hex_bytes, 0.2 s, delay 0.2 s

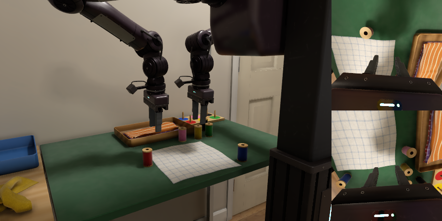R 120 269 949, -3 100 8, -42 -8 90, 43. L -43 271 875, -4 100 9, -42 -9 90, 43. Base. Camera 1164, -1 24 97, 100 2 0

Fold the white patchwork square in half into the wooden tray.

7F66A68EF8647FC8219B07F36A58EC8628188209C0800800800
